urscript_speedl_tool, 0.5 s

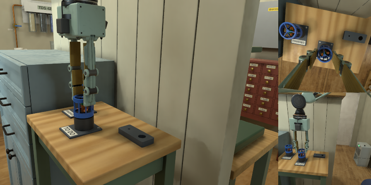R -156 167 591, 0 100 0, 68 0 -73, 56. Camera 276, 1 25 97, 100 -4 0

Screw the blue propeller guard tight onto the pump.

speedl(in_tool([0.000, 0.000, -0.001, 0.00, 0.00, 1.55]), a=5)
rq_move(188)
